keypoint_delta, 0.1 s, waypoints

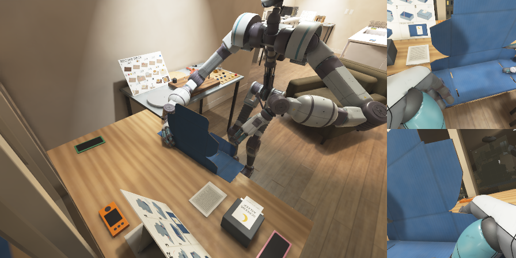R -69 737 821, 56 52 -64, -54 -35 -76, 66, tips 44 20 152, 30 107 154, 6 105 154. L 280 630 776, -21 86 46, 63 -24 74, 70, tips 22 -13 153, 30 -103 155, 6 -103 155. Base. Camera 751, 2 62 79, 100 -4 0

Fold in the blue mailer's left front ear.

R507516498499508504491497491t478489501i500497500m500500500 L577559458455465524462467531t500500500i500500500m500500500 B501500500
